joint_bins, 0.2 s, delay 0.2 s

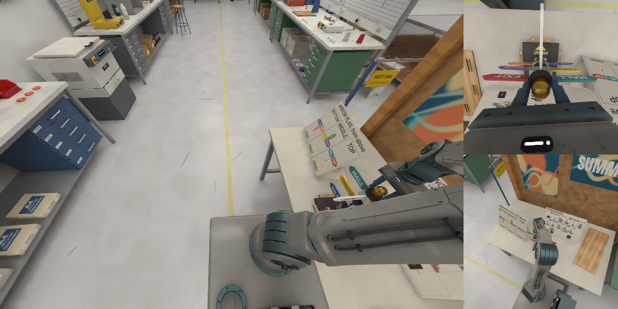R joints 108 25 46 114 -23 50 33, 204 -414 292, 1 1 -100, 99 12 1, 45. Torso joints 591. Base. Camera -2 146 834, 60 -3 -80, -6 -100 0

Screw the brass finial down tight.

142 137 149 128 113 135 57 103 128 128 128 128
